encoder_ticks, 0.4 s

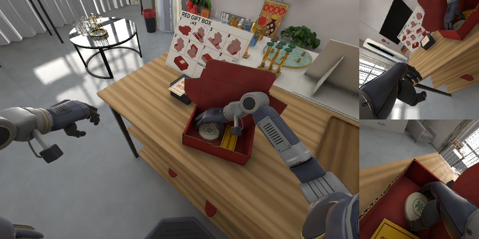R joints 53 45 -72 90 68 -74 -41, 485 -145 18, 0 0 -100, 42 91 0, 84, tips 15 -5 124, 21 93 125, 4 95 125, -12 91 121, -28 90 109. L joints 89 62 -72 128 69 -74 -9, 412 265 183, 24 9 -97, -81 57 -15, 32, tips 15 -23 124, 21 -70 125, 4 -71 125, -13 -71 122, -28 -73 110. Torso joints 540. Base. Head -3 52. Camera 108 -3 595, 61 -3 -79, -5 -100 0
2646,2563,1231,3072,2821,1201,1579,84,15,-5,124,21,93,125,4,95,125,-12,91,121,-28,90,109,3058,2749,1231,3506,2836,1206,1948,32,15,-23,124,21,-70,125,4,-71,125,-13,-71,122,-28,-73,110,540,0,0,2048,2017,2639

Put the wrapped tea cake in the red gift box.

2645,2563,1231,3072,2820,1201,1578,91,15,-9,124,21,97,125,4,99,125,-13,95,121,-28,94,108,3058,2749,1231,3506,2836,1206,1949,32,15,-24,124,21,-70,125,4,-70,125,-13,-71,122,-28,-72,110,540,0,0,2048,2017,2639
